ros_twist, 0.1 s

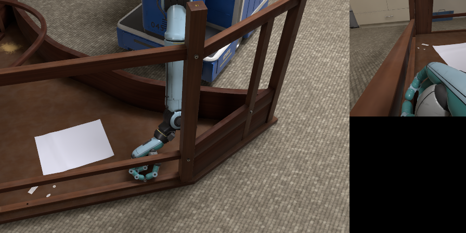R 973 313 46, 51 36 -78, 57 -82 -1, 0, tips 20 44 128, 23 65 130, 8 53 75, -12 50 67, -26 49 61. Camera 1667 823 1287, -60 -34 -72, -51 86 2

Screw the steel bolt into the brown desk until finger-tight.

twist: {linear: {x: -0.008, y: -0.007, z: 0.000}, angular: {x: -0.01, y: -0.01, z: -0.20}}
gripper: {position: 0.000}
thumb: {thumb_x: 0.000, thumb_y: 0.000, thumb_z: 0.000}
index: {index_x: 0.000, index_y: 0.000, index_z: 0.000}
middle: {middle_x: 0.000, middle_y: 0.000, middle_z: 0.000}
ring: {ring_x: 0.000, ring_y: 0.000, ring_z: 0.000}
little: {little_x: 0.000, little_y: 0.000, little_z: 0.000}
